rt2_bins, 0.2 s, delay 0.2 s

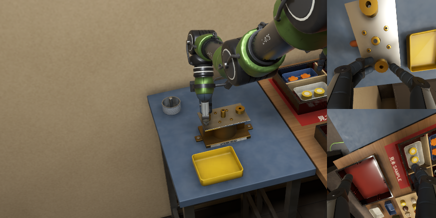R 587 72 194, 0 0 -100, 100 0 0, 126, tips 0 -75 146, 12 74 147, -12 74 147. L 560 434 97, 3 0 -100, -100 -3 -3, 35, tips 0 27 145, 12 -25 146, -12 -26 147. Base. Camera -458 371 965, 76 15 -63, 10 -99 -11

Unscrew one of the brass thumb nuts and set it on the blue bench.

0 128 128 128 128 128 128 0 128 128 128 128 128 128 128 128 128 128 128 128 128 129 41 184 128 128 128 128 128 128 128 128 128 128 128 128
